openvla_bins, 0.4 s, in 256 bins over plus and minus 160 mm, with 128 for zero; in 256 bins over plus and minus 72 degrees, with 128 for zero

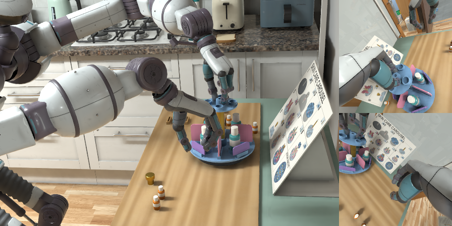R 72 81 1250, 8 90 43, 98 -14 10, 28, tips 22 34 153, 34 82 154, 9 82 154. L 162 -50 1507, 11 91 40, -58 -27 77, 10, tips 22 -36 153, 24 -76 155, 9 -56 78. Base. Camera 821, -8 -90 -42

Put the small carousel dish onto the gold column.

128 128 128 128 128 128 59 128 128 128 128 128 128 128 128 128 129 135 131 128 128 128 0 128 128 128 128 128 128 128 128 128 128 128 128
